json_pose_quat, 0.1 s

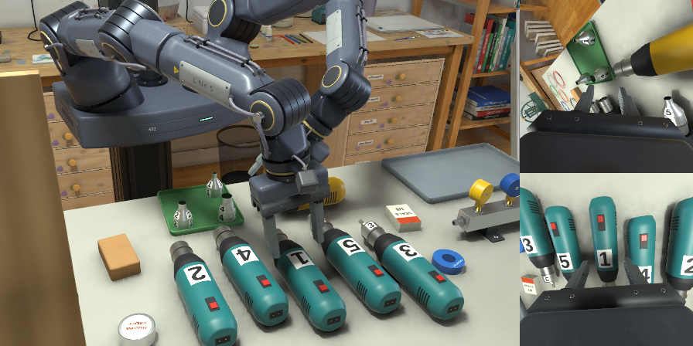R 716 -48 89, 14 12 -98, -16 -98 -14, 65. L 531 11 94, -24 -55 -80, 60 56 -57, 45. Camera 1245 -460 574, -74 47 -48, 52 85 4
{"right": {"position": [0.716, -0.048, 0.089], "rotation": [0.064, -0.992, 0.086, -0.065], "gripper": 0.065}, "left": {"position": [0.531, 0.011, 0.094], "rotation": [0.013, -0.344, -0.884, 0.318], "gripper": 0.045}}

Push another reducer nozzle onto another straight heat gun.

{"right": {"position": [0.717, -0.048, 0.088], "rotation": [0.065, -0.992, 0.085, -0.065]}, "left": {"position": [0.514, 0.006, 0.094], "rotation": [0.051, -0.223, -0.912, 0.340]}}
